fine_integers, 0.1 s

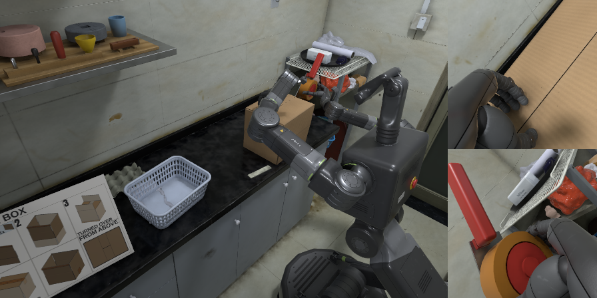R 595 -435 246, 100 6 0, 6 -100 6, 96, tips 13 -10 123, 20 106 123, 3 106 126, -13 104 122, -28 100 105. L 584 -89 248, 1 -1 -100, -96 29 -1, 36, tips 15 -24 123, 21 -75 125, 4 -75 125, -12 -79 122, -28 -80 109. Base. Camera -160 933 934, 58 -56 -60, -69 -73 2
59532,-43480,24607,22178,1365,22167,9600,1320,-1012,12296,2042,10581,12294,296,10641,12592,-1278,10428,12232,-2785,9991,10471,58412,-8907,24789,-18705,25191,-166,3568,1523,-2446,12340,2097,-7487,12515,442,-7542,12506,-1229,-7885,12187,-2786,-8027,10947,0,0,0

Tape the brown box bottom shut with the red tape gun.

59655,-43066,25702,22066,1595,22226,8596,1468,2424,12493,1794,8364,12699,518,8479,12690,-992,9316,12412,-2746,10047,10434,58401,-8911,24388,-18689,25237,-39,4432,1467,-1890,12443,2132,-7720,12560,441,-7626,12516,-1233,-7883,12184,-2747,-8086,10942,0,-2,-2
